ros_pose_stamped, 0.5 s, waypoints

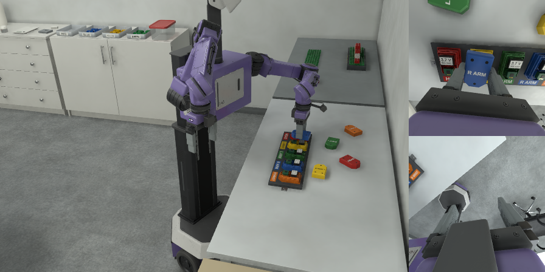R 372 -445 1069, 0 0 -100, 0 -100 0, 94. L 415 154 862, -1 0 -100, 29 -96 0, 51. Base. Camera 1239 -1333 1778, -61 63 -48, 74 67 -5
right_pose: {position: {x: 0.3719, y: -0.4450, z: 1.0692}, orientation: {x: 1.000, y: 0.001, z: 0.001, w: 0.001}}
right_gripper: {position: 0.0940}
left_pose: {position: {x: 0.4151, y: 0.1540, z: 0.8624}, orientation: {x: -0.989, y: -0.149, z: 0.004, w: 0.001}}
left_gripper: {position: 0.0511}
base: {forward: 0.0000, left: 0.0000, turn_left: 0.000}

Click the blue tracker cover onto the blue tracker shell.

right_pose: {position: {x: 0.3719, y: -0.4450, z: 1.0690}, orientation: {x: 1.000, y: 0.001, z: 0.000, w: 0.000}}
left_pose: {position: {x: 0.4800, y: -0.0110, z: 0.8613}, orientation: {x: -0.978, y: -0.210, z: 0.000, w: 0.001}}
left_gripper: {position: 0.0412}
base: {forward: -0.0002, left: 0.0000, turn_left: 0.000}
